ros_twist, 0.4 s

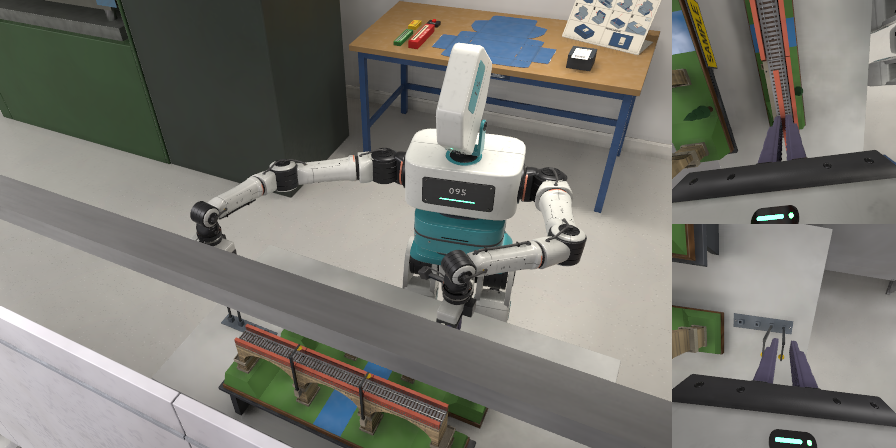R 460 -641 178, 3 -1 -100, -18 -98 0, 21. L 541 66 232, -1 0 -100, -98 18 1, 7. Base. Camera 1513 180 1444, -71 -29 -64, -32 94 -8

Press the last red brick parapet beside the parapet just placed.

right_twist: {linear: {x: 0.000, y: 0.000, z: 0.000}, angular: {x: 0.00, y: 0.00, z: 0.00}}
right_gripper: {position: 0.021}
left_twist: {linear: {x: 0.037, y: -0.052, z: -0.086}, angular: {x: 0.00, y: 0.00, z: 0.00}}
left_gripper: {position: 0.000}
cmd_vel: {linear: {x: 0.000, y: 0.000}, angular: {z: 0.000}}
